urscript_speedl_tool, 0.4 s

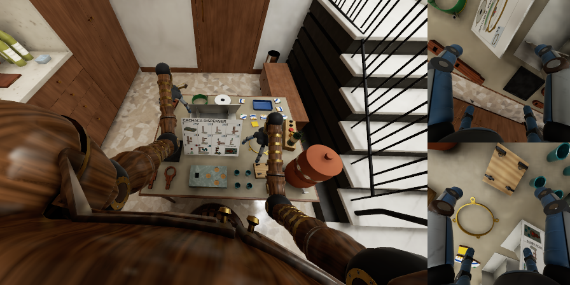R 312 857 468, 0 100 -1, -96 0 29, 195, tips 0 -110 179, 109 0 179, 0 109 179, -109 0 179. L -278 759 733, 0 100 0, 96 0 -29, 195, tips 0 110 179, 110 0 179, 0 -110 179, -110 0 179. Base. Camera 1018, 0 86 50, 100 0 0

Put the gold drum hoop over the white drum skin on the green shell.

speedl(in_tool([-0.184, -0.091, 0.052, 0.01, -0.01, 0.02]), a=5) # right
rq_move(0) # right
set_thumb([0.000, 0.000, 0.000]) # right
set_index([0.000, 0.000, 0.000]) # right
set_middle([0.000, 0.000, 0.000]) # right
set_ring([0.000, 0.000, 0.000]) # right
speedl(in_tool([0.000, 0.000, 0.000, 0.00, 0.00, 0.00]), a=5) # left
rq_move(0) # left
set_thumb([0.000, 0.000, 0.000]) # left
set_index([0.000, 0.000, 0.000]) # left
set_middle([0.000, 0.000, 0.000]) # left
set_ring([0.000, 0.000, 0.000]) # left
set_base([0.000, 0.000, 0.000])
